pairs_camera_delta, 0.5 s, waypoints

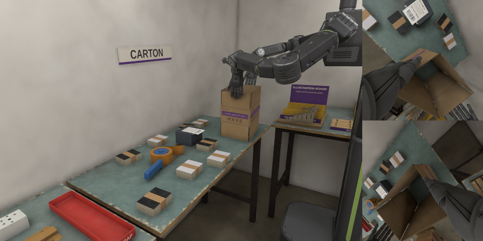R 415 -268 1464, -48 53 -70, 6 81 58, 25, tips 47 87 63, 22 121 81, 4 129 86, -15 122 82, -33 103 71. L 316 -209 1295, 44 -2 90, 21 -97 -12, 24, tips 47 -87 63, 23 -120 82, 3 -126 89, -15 -122 81, -33 -104 71. Base. Camera 531, -4 -95 -30

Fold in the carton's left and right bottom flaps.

R: position x=-24 y=+29 z=-38 rotation rx=+0.1 ry=+0.0 rz=+0.2 grip=+1 thumb thumb_x=+1 thumb_y=+0 thumb_z=+0 index index_x=+0 index_y=+0 index_z=+0 middle middle_x=+0 middle_y=+1 middle_z=-1 ring ring_x=+0 ring_y=+0 ring_z=+0 little little_x=+0 little_y=+0 little_z=+0 | L: position x=+25 y=+0 z=+47 rotation rx=+0.1 ry=+0.2 rz=+0.0 grip=-1 thumb thumb_x=+1 thumb_y=+1 thumb_z=+0 index index_x=+0 index_y=+0 index_z=+1 middle middle_x=+0 middle_y=-3 middle_z=-4 ring ring_x=+0 ring_y=+0 ring_z=+1 | base forward=+0 left=+0 turn_left=+0.0
